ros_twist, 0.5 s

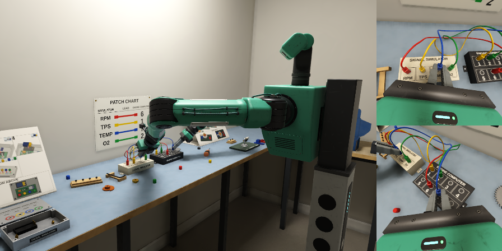R 735 58 82, 46 55 -70, 77 -64 -1, 11. L 752 303 83, 69 -15 -71, -21 -98 -1, 11. Base. Camera -310 1209 504, 62 -76 -18, -77 -64 3

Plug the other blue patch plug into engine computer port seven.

right_twist: {linear: {x: 0.005, y: 0.006, z: -0.010}, angular: {x: 0.00, y: 0.00, z: 0.00}}
right_gripper: {position: 0.000}
left_twist: {linear: {x: 0.001, y: 0.007, z: -0.014}, angular: {x: 0.00, y: 0.00, z: 0.00}}
left_gripper: {position: 0.000}
cmd_vel: {linear: {x: 0.000, y: 0.000}, angular: {z: 0.000}}
